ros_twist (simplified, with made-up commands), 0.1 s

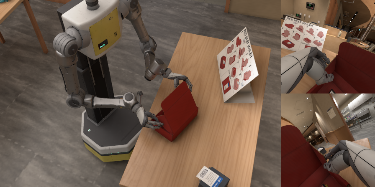R 595 -116 113, 83 44 -35, 51 -85 15, 1, tips 17 44 134, 29 63 138, 7 59 135, -11 47 60. L 598 120 156, 69 -40 -61, -54 -84 -7, 27, tips 15 -29 134, 25 -74 135, 6 -71 136, -11 -44 71. Base. Camera 1189 -866 1592, -43 45 -78, 76 64 -5

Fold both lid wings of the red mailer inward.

right_twist: {linear: {x: 0.000, y: 0.000, z: 0.000}, angular: {x: 0.00, y: 0.00, z: 0.00}}
right_gripper: {position: 0.000}
right_thumb: {thumb_x: 0.000, thumb_y: 0.000, thumb_z: 0.000}
right_index: {index_x: 0.000, index_y: 0.000, index_z: 0.000}
right_middle: {middle_x: 0.000, middle_y: 0.000, middle_z: 0.000}
right_ring: {ring_x: 0.000, ring_y: 0.000, ring_z: 0.000}
left_twist: {linear: {x: -0.005, y: 0.001, z: -0.006}, angular: {x: 0.00, y: 0.00, z: 0.00}}
left_gripper: {position: 0.026}
left_thumb: {thumb_x: 0.000, thumb_y: 0.000, thumb_z: 0.000}
left_index: {index_x: 0.000, index_y: -0.011, index_z: 0.002}
left_middle: {middle_x: 0.000, middle_y: 0.015, middle_z: -0.005}
left_ring: {ring_x: 0.000, ring_y: 0.000, ring_z: 0.000}
cmd_vel: {linear: {x: 0.000, y: 0.000}, angular: {z: 0.00}}
